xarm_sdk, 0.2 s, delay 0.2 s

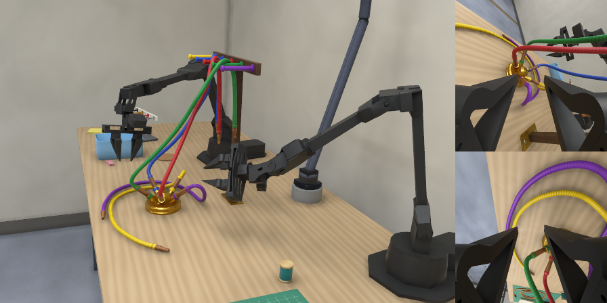R 532 -258 131, 13 19 -97, -99 -3 -14, 35. L 395 44 158, 49 -82 -30, -37 -51 77, 35. Camera 893 1010 570, -48 -83 -30, -87 49 4
right.set_servo_cartesian([532.0, -257.7, 130.8, -172.0, 10.5, -86.7])
right.set_gripper_position(453)
left.set_servo_cartesian([395.1, 43.6, 157.7, 111.4, -33.8, 18.6])
left.set_gripper_position(447)

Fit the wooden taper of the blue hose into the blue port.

right.set_servo_cartesian([525.5, -330.1, 150.3, -164.7, 8.9, -85.9])
left.set_servo_cartesian([395.2, 43.5, 157.6, 111.4, -33.9, 18.5])
left.set_gripper_position(446)
